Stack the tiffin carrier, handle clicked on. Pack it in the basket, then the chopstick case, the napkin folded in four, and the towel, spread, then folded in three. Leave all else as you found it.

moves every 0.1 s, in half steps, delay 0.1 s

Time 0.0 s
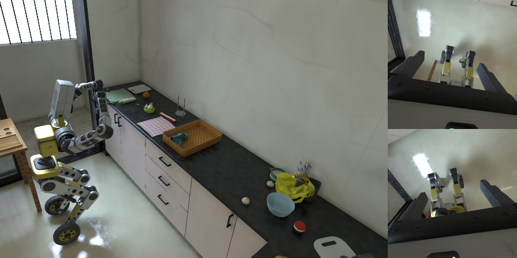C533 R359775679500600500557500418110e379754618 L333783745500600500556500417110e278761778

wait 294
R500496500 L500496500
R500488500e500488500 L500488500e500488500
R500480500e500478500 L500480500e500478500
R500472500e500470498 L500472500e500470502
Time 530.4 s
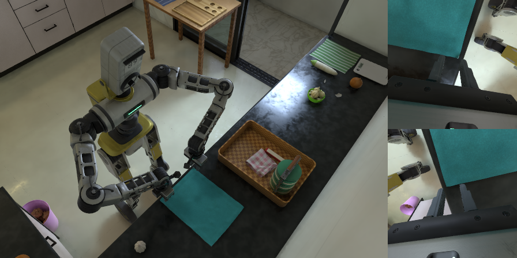C554 R469830389500600500574500433032e412746352 L506830429500600500426500567032e538748489

R500538500 L501538502
R500534500 L500534500
R500532500 L500532500
R500530500 L500528500
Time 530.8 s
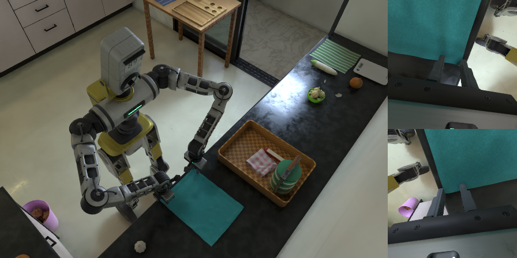C554 R469838389500600500574500433032e414751353 L507838430500600500426500567032e538753488

R500518500 L500516500
hold
R498506500501500502500
hold
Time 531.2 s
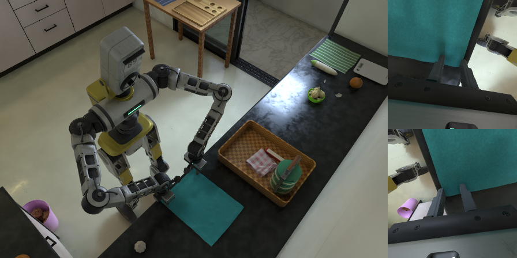C554 R469840389501600500574500433032e414753354 L506840429501600499426501567032e537755487

hold
R498506500500500500490 L500508500502500500490
R498506500500500500490 L500508500502500500490
R498506500501500502490 L500508502502500500490
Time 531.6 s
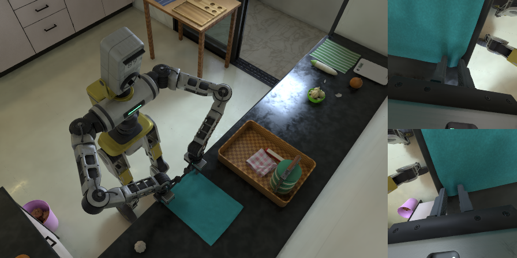C554 R469840389501600500574499433022e414753354 L506840429501600500426501567022e537755487

R498506500501500502490 L500508502500500502490
R498506500500500502493 L500508502500500502490e500498500
R498506501500500502494 L500508502502500500490
L499508504502500500494
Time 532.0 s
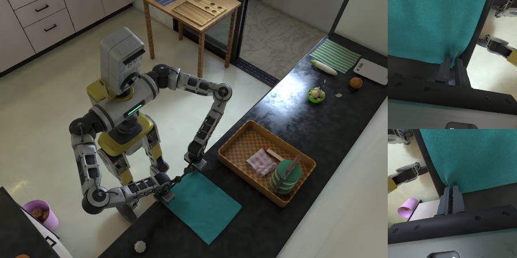C554 R469840389500600500574500433005e414753354 L506840429501600499426501567012e537755487

L499508504502500500494
L499508504502500500494
hold
hold
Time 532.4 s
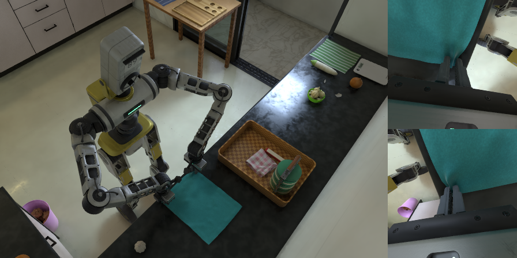C554 R469840389500600500574500433005e415753354 L506840429501600499426501567006e537754487

hold
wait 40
R503482495 L507482498
R511456488e495470495 L515458491
R527438476e502462499 L526440478
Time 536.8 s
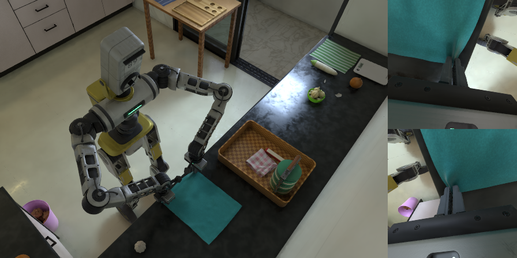C554 R470837388500600500574500433005e414752354 L507838429501600500426501567005e537754487

R538438464e502464499 L537438466
R550454455e512476503 L551452453
R558472448e525490508 L558472448
R563490445 L563490445
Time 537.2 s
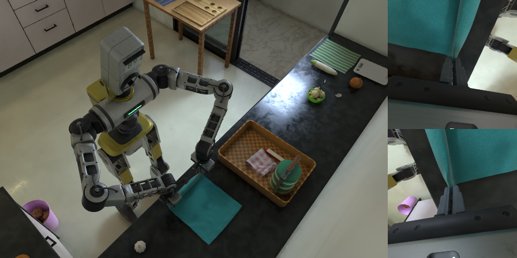C554 R481825378499600500574501433005e417745354 L518826419500600500426500567005e537747484

R561508445 L563508445
R556532450 L557530450e484520457
R548548456 L548548456e481528460
R534554469 L534554469e482534465
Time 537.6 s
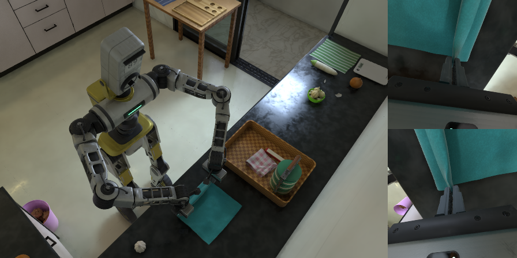C554 R492829368499600501574501433005e424749357 L529829409500600500426500567005e535750478

R521550480 L521550482e485530476
R508532492 L510532492
hold
hold
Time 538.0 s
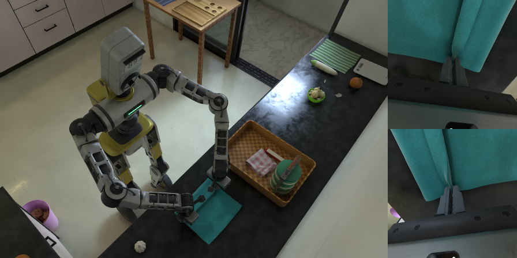C554 R496838365499600501574501433005e429755361 L533838405500600500426500567005e532756472

hold
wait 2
R500502498
R500504498
hold
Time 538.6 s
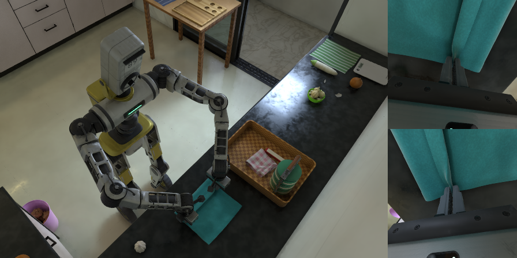C554 R496838364500600500574500433005e429755361 L533838406501600500426500567005e532756473

hold
hold
R500500500500500500527 L500502500500500500527
hold
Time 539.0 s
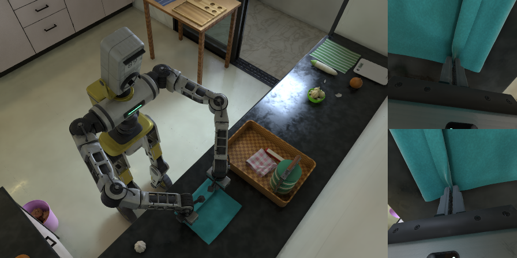C554 R496838365500600500574501433005e429755361 L533838406501600500426500567006e532756473

hold
hold
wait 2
R508500494 L508498494
R524498479 L524496479
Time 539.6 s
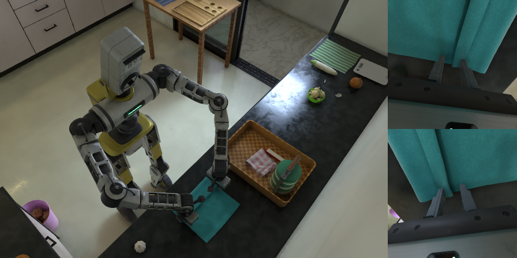C554 R496838364500600500574500433032e429755361 L533838405501600500426500567032e532756473

R531488473 L532486471
R531470473 L531472473
R524456479 L524458479
R515448487 L515450487
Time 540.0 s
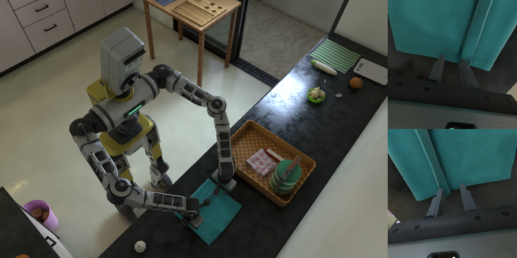C554 R502832358500600500574501433032e434755364 L540832400500600500426500567032e529755467

R508460494 L508458494
R503480497 L502480499
hold
hold
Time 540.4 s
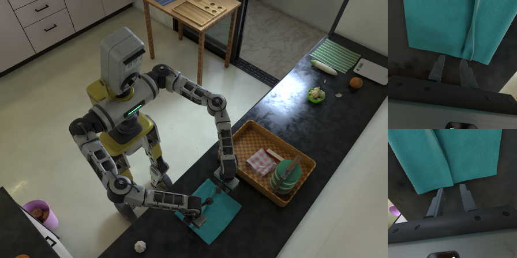C554 R503827358500600500574501433032e434752364 L541827399500600500426500567032e529753467

R481498520 L478504513500498500468
R459494541e460476470 L456506526e516486529
R441488558500498498500e445466464 L446508534
R430486565 L444510536
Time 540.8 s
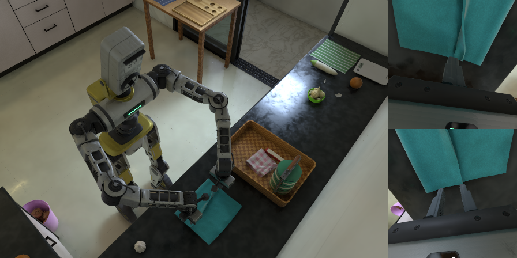C554 R496825365500600500574500433032e427748359 L533828403501600500425501566000e532750472

R439490557500498500500 L452518529501498502500
R455494542 L464528520
R478496523 L483538510
L498544501
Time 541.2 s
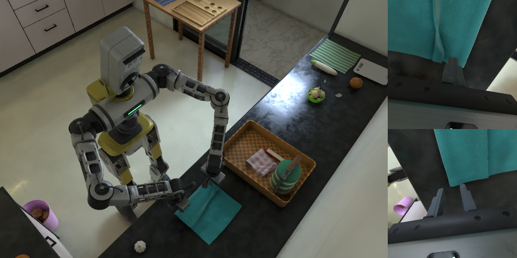C554 R486824374501600500575499434032e420745355 L526832408500600500425500566000e533751475

R500500502 L510534492
L518520484
L524508479
L524504479
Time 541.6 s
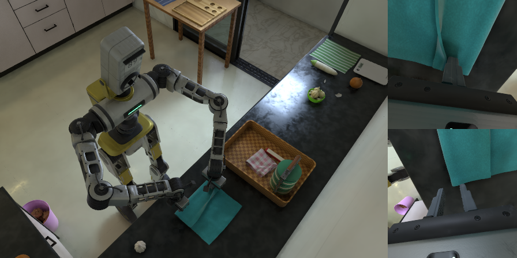C554 R486823375500600500575500434032e420745355 L528839406500600501425499566000e532756473

L524502477
L526502478
L526502478
L524502479
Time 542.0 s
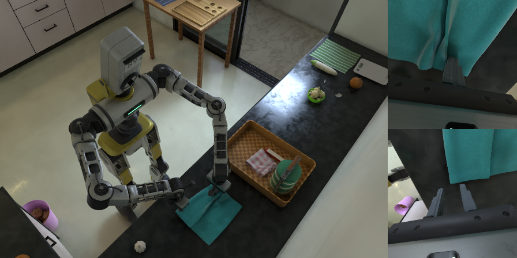C554 R486823375500600500575500434032e420745355 L534839401499600501425499566000e529758468

L524502479
L524500479
L518486484
L508472494
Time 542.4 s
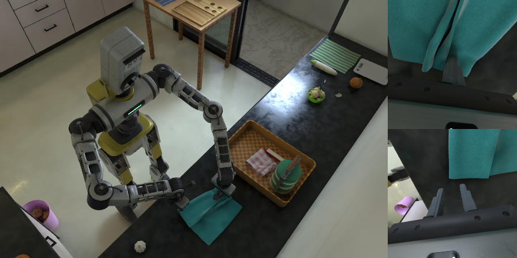C554 R486824375500600500575500434032e420745355 L539838396499600501425499566000e525760463

L494460509
R500500500 L480456524e530460536
L466456537
L458462545500500500500
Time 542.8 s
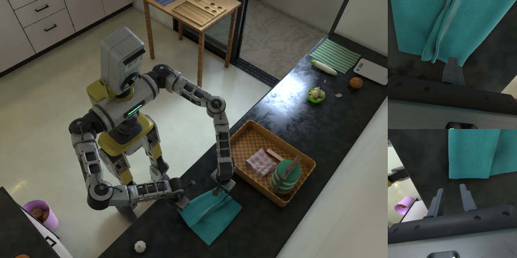C554 R486824375500600500575500434032e420745355 L536830399500600500425500566000e529755467

L453472550
L450482554
L453488550e517482541
L461492540e511484530
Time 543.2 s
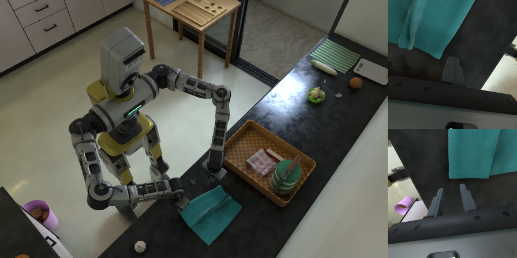C554 R486824375500600500575500434032e420745355 L526824410500600500425500566000e535749478

L478496523
hold
hold
hold
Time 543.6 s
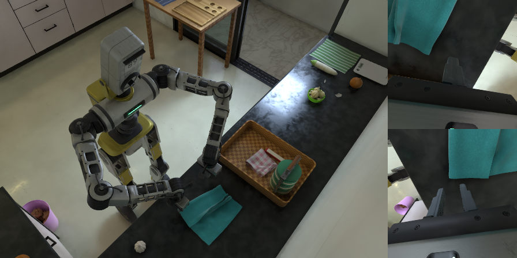C554 R486824375500600500575500434032e420745355 L522823415500600500425500566000e536746482

R507506504500510500500 L520508486500512500532
R514514510500520500500 L542514473500526500500
R518520513500524500500 L554518464500534500500
R518524511500526500500 L554522464500534500500
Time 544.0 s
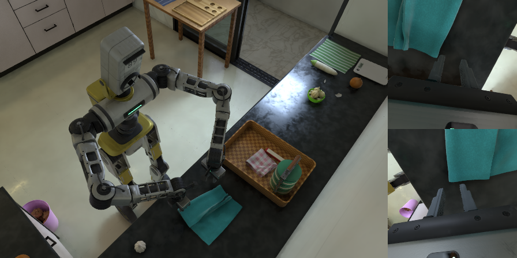C554 R488826376500600500568500427032e421746356 L528825411500600500433500575032e536748480

R514532510500520500500 L542534471500526500500
R509542506500514500500e518518511 L527546482500518500500
R503542503 L513544491
R500536500500502500500 L503536497
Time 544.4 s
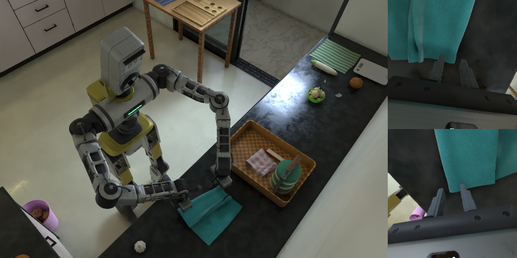C554 R490833378500600500558500418032e426750358 L536833405499600501448499585032e532754473

R500532500 L500532500e494512490
R500530500 L500530500
R500520500 L500520502
hold
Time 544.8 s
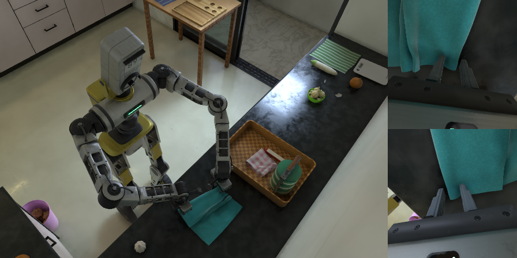C554 R490840378500600500558500418032e427754360 L536840405500600500448500585032e531757471

hold
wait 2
R500506500500500502468 L500508502502500500468
hold
hold
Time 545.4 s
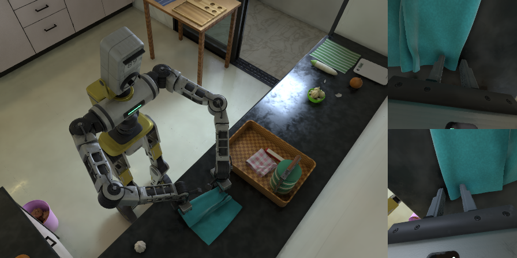C554 R491840378500600499557499418017e428754360 L536840405500600500448501585014e531758472

R498506500502500500500
hold
hold
hold
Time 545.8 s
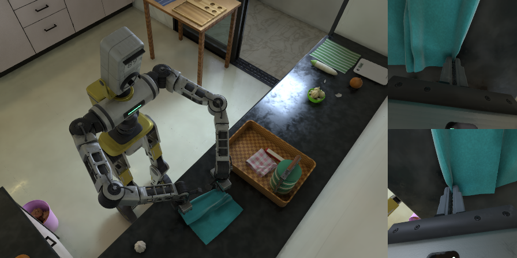C554 R491840378501600500557500418005e427755360 L536840405500600500448500585004e531758472

R496490501500504502500 L495490505
R493476502500508502500 L487476511
R492474500500498500500 L476474523500490502500
R490480500500484500500 L463480532500478502500
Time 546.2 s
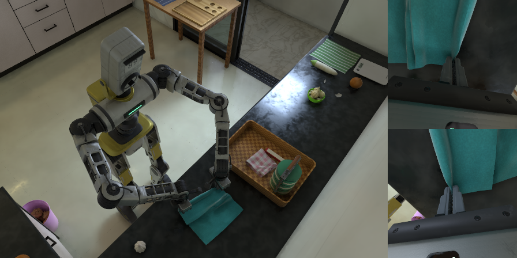C554 R490836378500600500555500417005e427753359 L534837406500600500447500585004e532756473

R487484501500474500500 L456486537500472500500
R486482499502470500500 L456488539502472500500e513480530
R486474499502474500500 L458478535502474500500e512474528
R490466500500480500500 L462466530500476500500
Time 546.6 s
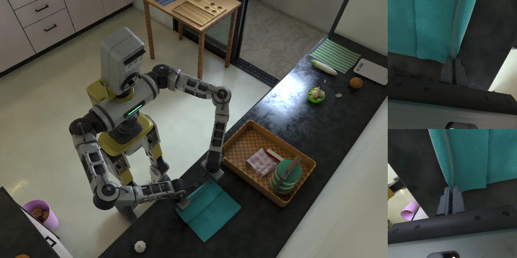C554 R487832378500600500570500429004e424751357 L525833415500600500431500573004e535752480

R492446500500488500500e490464491 L475444519500486500500
R492428498 L486424505
R492416498 L492412498501498502500
R494414499 L494412499e501454506
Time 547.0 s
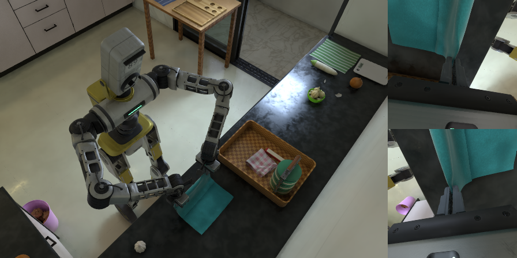C554 R485819378500600500575500434004e420744355 L520819418500600500425500567004e537746485

R496410501 L496410501e500448510
R497406503 L498406501
R497404503 L497404503
R497402503e492452506 L499402504
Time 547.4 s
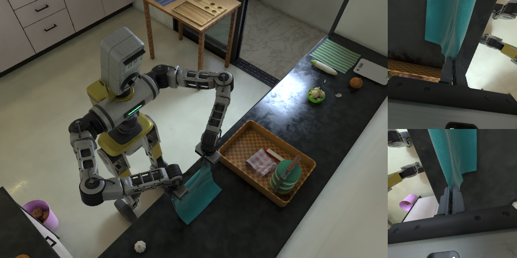C554 R484799378500600500575500434004e417734355 L519799418499600500425500566004e537735487

R497404503e494450509 L499404504
R497406503 L497406503
R497410505 L497410503
R497414505 L497414503
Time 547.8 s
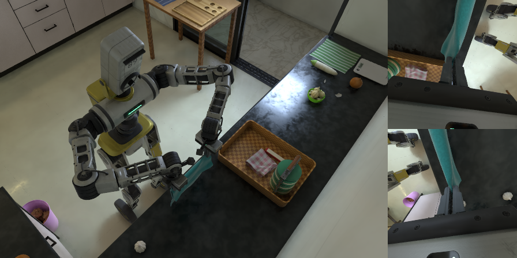C554 R483778379500600500575500434004e415724356 L519778419499600500425499566004e536726489

R499426506 L497426505e489464503
R499442504 L497442505
R500468502 L500468502
hold
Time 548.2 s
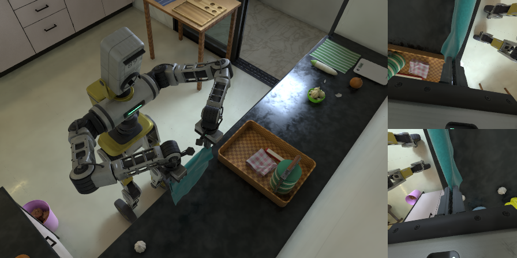C554 R483763380500600500575500434004e414717359 L518763420499600500425499566004e534719489

R500500500
L500502500
hold
hold
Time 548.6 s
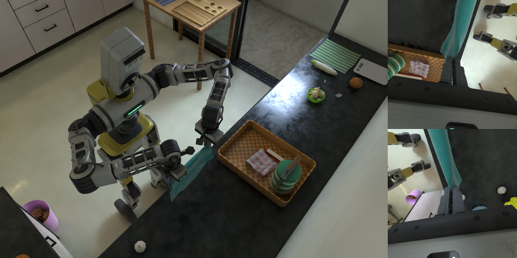C554 R483763380500600500575500434004e414717359 L518763420499600500425499566004e534719489

hold
hold
hold
hold
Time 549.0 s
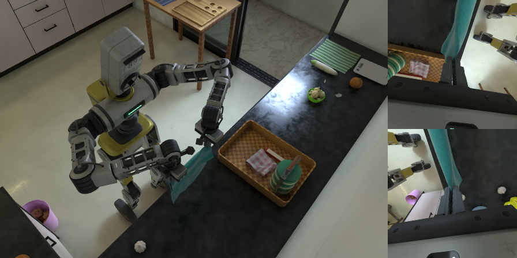C554 R483763380500600500575500434004e414717359 L518763420499600500425499566004e534719489

hold
hold
hold
hold
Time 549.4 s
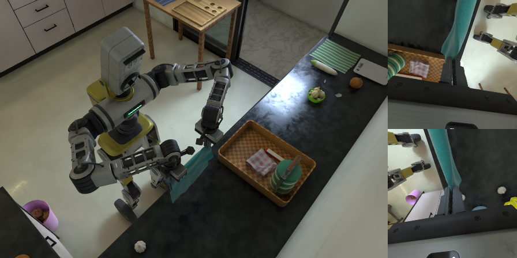C554 R483763380500600500575500434004e414717359 L518763420499600500425499566004e534719489

hold
hold
hold
hold
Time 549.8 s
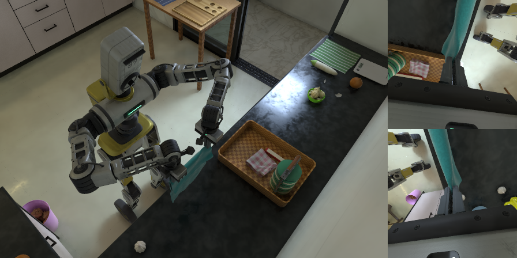C554 R483763380500600500575500434004e414717359 L518763420499600500425499566004e534719489

hold
hold
hold
hold
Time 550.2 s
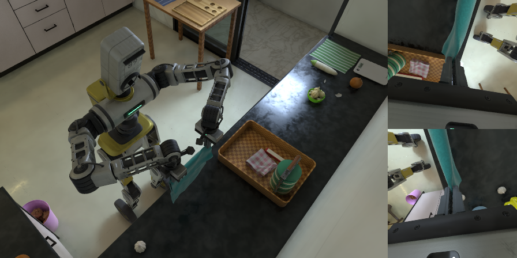C554 R483763380500600500575500434004e414717359 L518763420499600500425499566004e534719489

hold
hold
hold
hold
hold
